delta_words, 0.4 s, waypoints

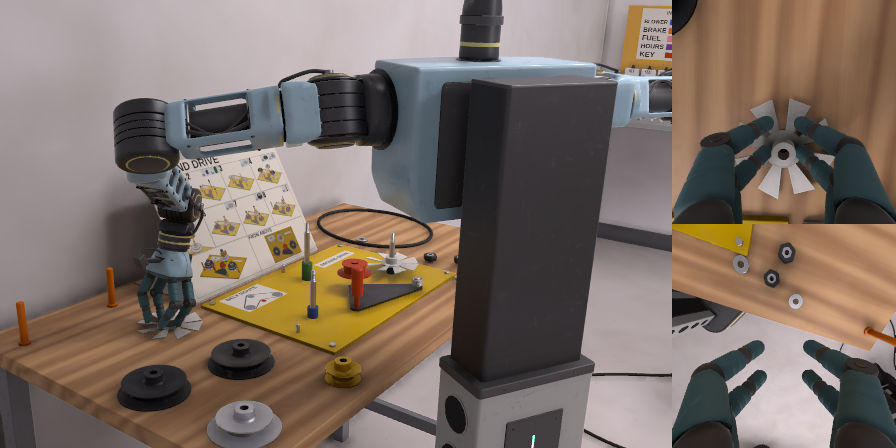R 449 442 1567, 0 100 0, 29 0 96, 39, tips 19 -28 131, 19 28 131, -19 28 131, -19 -28 131. L -317 583 1236, -15 97 -22, -84 0 54, 20, tips 19 18 131, 19 -18 131, -19 -21 132, -19 20 132. Base. Camera 608, 1 30 95, 100 -2 0

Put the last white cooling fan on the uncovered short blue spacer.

R right 0i500500500m500500500r500499500 L right 21 up 26 away 3 ccw 1 open 1t500501500i500500500m500510497r500491497 B500500500
